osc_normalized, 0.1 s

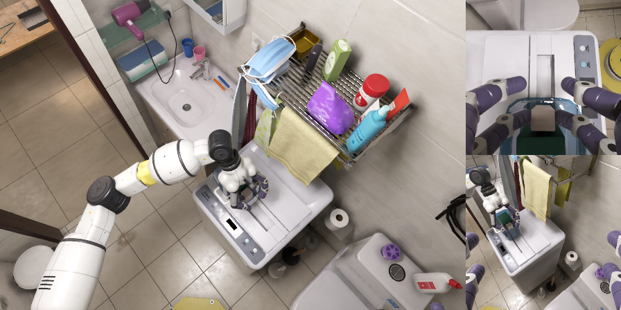R 479 -400 1492, 72 37 -59, 48 -88 3, 202, tips 29 -117 235, 29 116 235, -29 116 235, -29 -116 235. L 766 7 1040, -11 -45 -89, -89 44 -11, 54, tips 29 40 235, 29 -40 235, -29 -30 231, -29 30 231. Camera 410 -55 2219, 39 16 -91, 41 -91 1

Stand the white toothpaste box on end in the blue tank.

[0.000, 0.000, 0.000, 0.000, 0.000, 0.000, -1.00, 0.000, 0.000, 0.000, 0.000, 0.000, 0.000, 0.000, 0.000, 0.000, 0.000, 0.000, 0.000, -0.006, 0.000, 0.048, 0.000, 0.000, 0.000, 0.41, 0.000, 0.000, 0.000, 0.000, 0.000, 0.000, 0.000, -0.016, 0.008, 0.000, 0.013, 0.002]
